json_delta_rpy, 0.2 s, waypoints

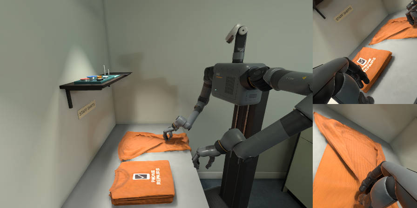R 419 -265 51, 1 1 -100, 71 -70 0, 5, tips 17 39 122, 24 58 125, 6 62 126, -14 63 123. L 420 252 203, 7 -6 -100, -80 59 -9, 28, tips 17 -24 124, 26 -69 125, 6 -69 125, -15 -69 121. Base. Camera 808 785 722, -26 -92 -29, -96 27 -2

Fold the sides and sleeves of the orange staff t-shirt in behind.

{"right": {"position": {"x": -2.1, "y": -3.5, "z": 18.9}, "rotation": {"roll": 0.0, "pitch": 0.0, "yaw": -3.0}, "grip": 0.35, "thumb": {"thumb_x": 0.0, "thumb_y": -18.0, "thumb_z": 2.0}, "index": {"index_x": 1.0, "index_y": 15.0, "index_z": 0.0}, "middle": {"middle_x": 0.0, "middle_y": 11.0, "middle_z": -1.0}, "ring": {"ring_x": -1.0, "ring_y": 7.0, "ring_z": -2.0}}, "left": {"position": {"x": 0.0, "y": 0.0, "z": -0.1}, "thumb": {"thumb_x": -0.2, "thumb_y": 0.8, "thumb_z": -0.6}, "index": {"index_x": -0.3, "index_y": -0.1, "index_z": -0.6}, "middle": {"middle_x": 0.0, "middle_y": -0.1, "middle_z": 0.0}, "ring": {"ring_x": 0.5, "ring_y": -0.1, "ring_z": 0.0}}, "base": {"forward": -0.2, "left": 0.0, "turn_left": 0.0}}
